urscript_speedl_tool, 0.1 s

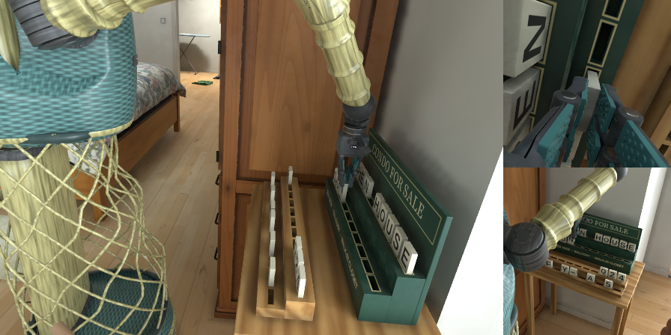R 311 434 947, 3 100 8, -100 2 7, 12. Base. Camera 581, 2 40 92, 100 -6 0

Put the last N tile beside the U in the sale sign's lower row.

speedl(in_tool([0.010, 0.004, 0.014, 0.00, 0.00, 0.00]), a=5)
rq_move(237)
set_base([0.000, 0.000, 0.00])
